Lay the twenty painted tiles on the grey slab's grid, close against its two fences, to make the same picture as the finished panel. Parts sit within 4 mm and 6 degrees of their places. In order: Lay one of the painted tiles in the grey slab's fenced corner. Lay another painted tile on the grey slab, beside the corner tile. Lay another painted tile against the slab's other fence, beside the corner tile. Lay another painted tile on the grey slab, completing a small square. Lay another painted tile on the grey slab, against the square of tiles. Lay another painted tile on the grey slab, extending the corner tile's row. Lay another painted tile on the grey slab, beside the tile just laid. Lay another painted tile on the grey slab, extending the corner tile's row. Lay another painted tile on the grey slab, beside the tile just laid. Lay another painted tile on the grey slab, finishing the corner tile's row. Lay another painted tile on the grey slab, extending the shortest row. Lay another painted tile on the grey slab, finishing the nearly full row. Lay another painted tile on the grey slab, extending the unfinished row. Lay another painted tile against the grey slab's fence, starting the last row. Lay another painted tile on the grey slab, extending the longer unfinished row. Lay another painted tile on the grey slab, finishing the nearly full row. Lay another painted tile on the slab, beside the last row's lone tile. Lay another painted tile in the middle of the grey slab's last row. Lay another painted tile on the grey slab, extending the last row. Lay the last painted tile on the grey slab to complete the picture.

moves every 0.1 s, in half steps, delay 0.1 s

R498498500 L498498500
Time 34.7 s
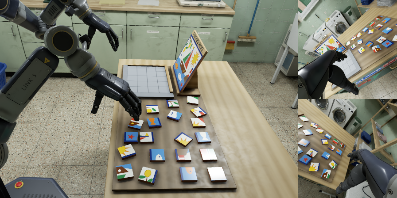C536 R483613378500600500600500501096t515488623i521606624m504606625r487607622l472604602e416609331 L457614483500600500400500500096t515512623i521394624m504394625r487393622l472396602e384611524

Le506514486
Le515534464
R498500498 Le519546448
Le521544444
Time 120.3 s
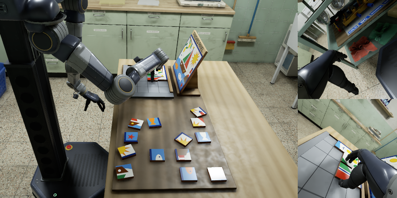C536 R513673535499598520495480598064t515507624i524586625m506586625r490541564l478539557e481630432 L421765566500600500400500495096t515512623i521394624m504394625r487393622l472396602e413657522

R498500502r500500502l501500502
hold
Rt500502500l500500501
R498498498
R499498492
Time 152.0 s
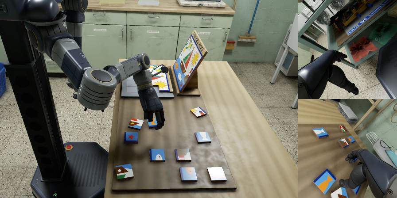C536 R510666424500600501547501412063t514507624i524586625m506586625r490540566l479539559e461597377 L421765565500600500400500495096t515512623i521394624m504394625r487393622l472396602e413657522

R436498378500514500500e376466436
R439500380500516500500e377464452
R443500384498518500500e384466467
R450506397498520500500e405476482
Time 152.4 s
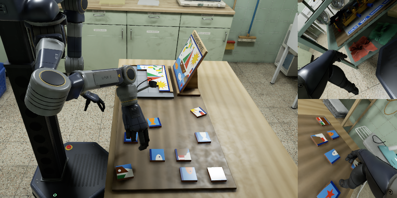C536 R497666397500600500538500407063t514507624i524586625m506586625r490540566l479539559e434590366 L421765565500600500400500495096t515512623i521394624m504394625r487393622l472396602e413657522

R461514415500518500500
R476518438500514500500
R486520461500510500500
R493516482
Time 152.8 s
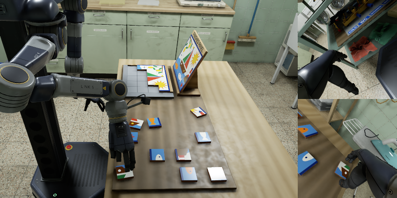C536 R490670380500600501527501404063t514507624i524586625m506586625r490540566l479539559e422589365 L421765565500600500400500495096t515512623i521394624m504394625r487393622l472396602e413657522

R496506496498502500500
R498500500
hold
R498498502
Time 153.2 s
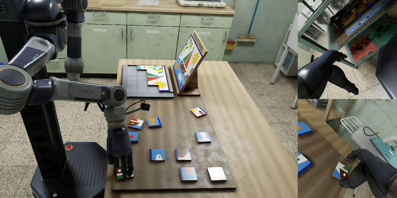C536 R489671379500600500525500403063t514507624i524586625m506586625r490540566l479539559e422590365 L421765565500600500400500495096t515512623i521394624m504394625r487393622l472396602e413657522

hold
hold
R498498504
R498498506
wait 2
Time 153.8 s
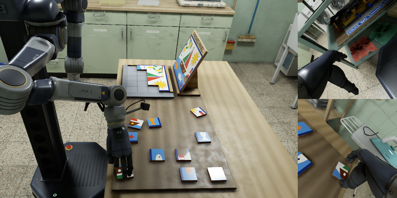C536 R489671379500600500525500403063t514507624i524586625m506586625r490540566l479539559e422590365 L421765565500600500400500495096t515512623i521394624m504394625r487393622l472396602e413657522

hold
R498512502500502500500
R496526502
R496532502500502502500e508516501
R498528502t501505500i500496500m500496500e510512501
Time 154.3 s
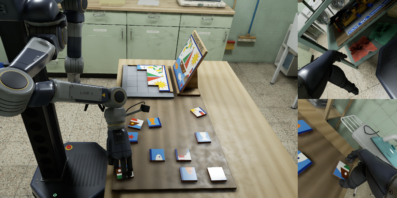C536 R489675379500600500524500403063t514507624i524586625m506586625r490540566l479539559e423593366 L421765565500600500400500495096t515512623i521394624m504394625r487393622l472396602e413657522

R500520502i500495500m500495500e506510500
R500510502t500505500e502506500
Rt500505500i500495500m500495500
R498500502t500504500i500495500m500495500
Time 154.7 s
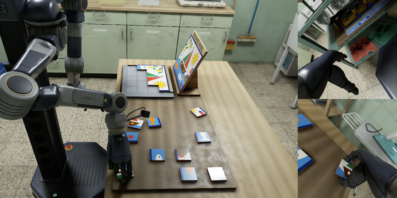C536 R489679379499600500524500403054t515512624i524581625m506582625r490540566l479539559e424594366 L421765565500600500400500495096t515512623i521394624m504394625r487393622l472396602e413657522

Rt500499500i500495500m500499500
Rt500504500i500499500
Rt501509500i500498500m500498500r500500498l500500498
Rt501514499i500497499m500495499r500500497
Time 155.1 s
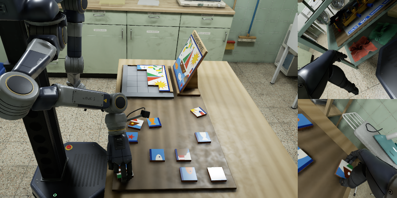C536 R489679379499600500524500403052t515513624i524579626m506580625r490540566l479539559e424595366 L421765565500600500400500495096t515512623i521394624m504394625r487393622l472396602e413657522

R498494502t501512499i499496499l501500497
R497476508500498498500t501512498i499493499m500494499r500500497
R499454518500496498500m500493499r500500497l501501498
R499442544500490500500l500500498e514468499
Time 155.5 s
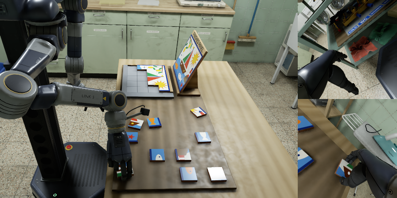C536 R489673382500600500526500403050t515514624i523579625m506580625r490540562l479540556e423592366 L421765565500600500400500495096t515512623i521394624m504394625r487393622l472396602e413657522

R501442574500482500500t500512499r500500497l500500498
R504460602500476500500
R502482622500472500500i500494500m500494499r500501497l500501498e577518511
R504494632500468500500e599532522
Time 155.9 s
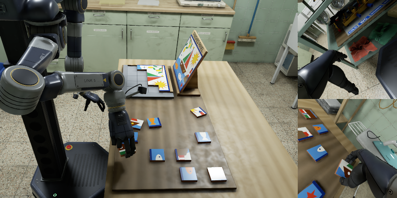C536 R489666401500600500541500409051t515514624i523579625m506579625r490540559l479540554e434591367 L421765565500600500400500495096t515512623i521394624m504394625r487393622l472396602e413657522

R503498636500468500500e612542535
R503500636500468500500r499501498l500501498e619548552
R503500636500468500500e620550570
R503498636500468500500e617548586
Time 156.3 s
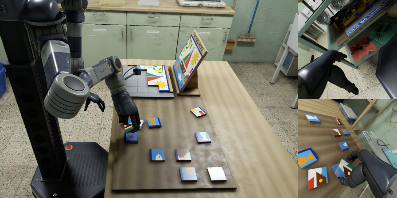C536 R491666434500600500564500423051t515514624i524579626m506579625r490542557l478542551e460601378 L421765565500600500400500495096t515512623i521394624m504394625r487393622l472396602e413657522

R501498636500468500500r500501499e624514604
R501500636502468500500e621482620
R503498638502466500500e606468631
R503498638500466500500e584476634
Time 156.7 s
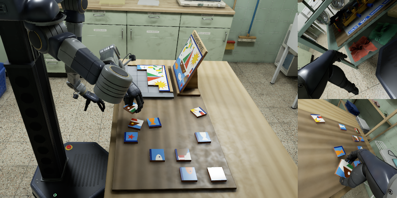C536 R492666460500600500579500439050t515514624i524579626m506579625r490542556l478542551e485601403 L421765565500600500400500495096t515512623i521394624m504394625r487393622l472396602e413657522

R501498636500466500500e556496628
R499498636502468500500e537506619
R501498636502468500500e525504614
R502498634502466500500e513500611
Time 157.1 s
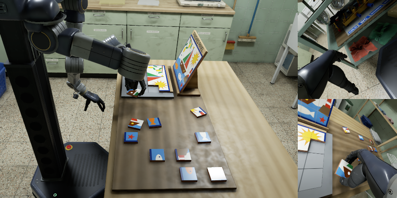C536 R492666490500600500591500459050t515514624i524579626m506579625r490542556l478542551e494600431 L421765566500600500400500495096t515512623i521394624m504394625r487393622l472396602e413657522

R502500634502466500500e505494605
R504500634502466500500e498494600
R504498634502468500500e490496598
R504498629502468498500e484496589
